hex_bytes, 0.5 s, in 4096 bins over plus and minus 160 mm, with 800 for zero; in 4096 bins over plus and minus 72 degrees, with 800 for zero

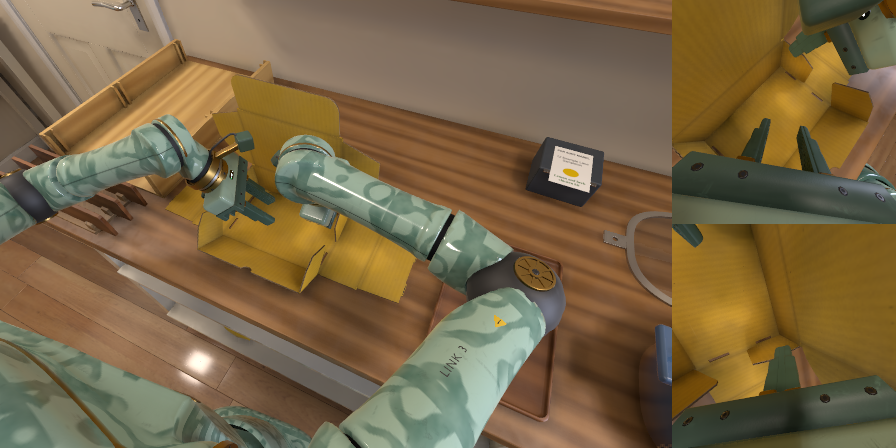R -7 517 417, 20 88 42, 37 -47 80, 0. L -144 511 404, 55 83 8, 8 4 -100, 38. Base. Camera 605, -2 81 58, 100 3 0

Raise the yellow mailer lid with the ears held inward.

800800800800800800FFF5D37B65439F479E4796D5800800800
